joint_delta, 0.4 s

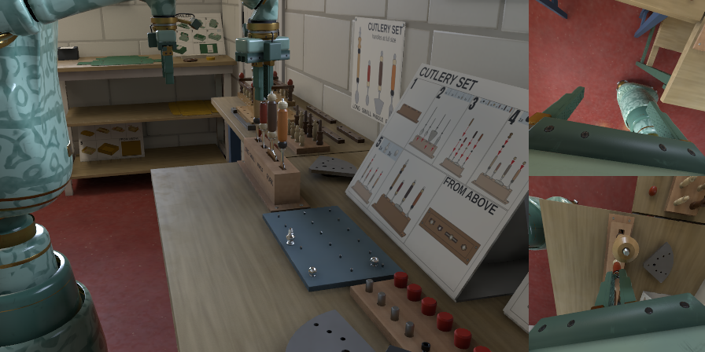R joints 113 2 -112 62 142 -94 151, 569 -13 189, 0 0 -100, 93 37 0, 10. L joints 135 69 -127 127 -111 97 -157, 387 317 190, 0 0 -100, 0 -100 0, 110. Torso joints 300. Base. Camera 295 -1134 402, 22 92 -33, 97 -24 -1

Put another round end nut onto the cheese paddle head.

R496504511508485497458512 B500500500
